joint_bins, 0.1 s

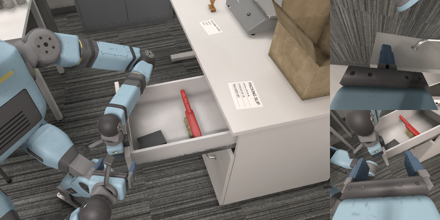R joints 47 9 -54 99 -83 68 -48, 462 134 268, -39 84 -37, 91 42 1, 90. L joints 36 52 -61 136 -124 100 -64, 355 233 117, 0 1 -100, -69 73 0, 0. Torso joints 100. Camera 841 -119 1001, -39 53 -75, 84 54 -5

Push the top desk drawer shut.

128 128 128 128 128 128 128 243 130 130 128 126 127 129 123 0 128
